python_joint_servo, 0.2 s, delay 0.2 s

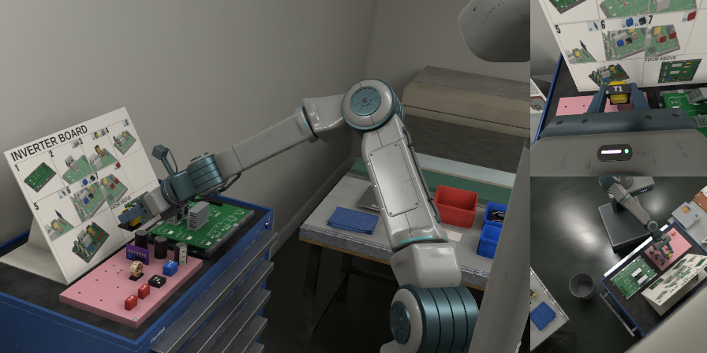R joints 34 45 51 102 64 -12 82, 741 76 112, 74 27 -61, 35 -94 0, 41. Torso joints 601. Camera -254 813 723, 60 -71 -38, -73 -67 9
arm.servo_j([0.601, 0.785, 0.895, 1.773, 1.111, -0.206, 1.439])
arm.gripper.move(0.041)
torso.move(0.601)

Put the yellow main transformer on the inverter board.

arm.servo_j([0.767, 0.903, 0.941, 1.664, 0.937, -0.091, 1.421])
arm.gripper.move(0.031)
